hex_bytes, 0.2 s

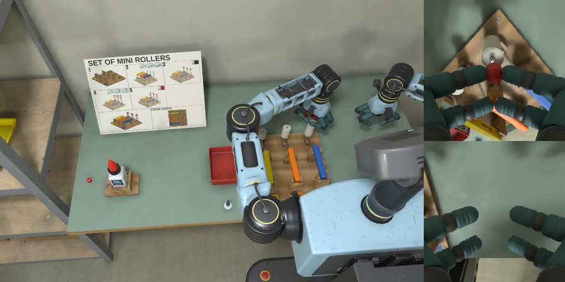R 534 1004 719, 0 100 0, 100 0 7, 28, tips 19 -22 109, 19 22 109, -19 22 109, -19 -22 109. L 328 1015 727, 2 100 -1, 75 -2 -66, 11, tips 19 13 109, 19 -14 108, -19 -8 105, -19 8 105. Base. Camera 1992, -2 84 54, 100 2 0

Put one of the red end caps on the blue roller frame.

800800800800800800BF58008008008008008008008008008008008008037F786D7EC7FA800FFF800800800800800800800800800800800800800800800
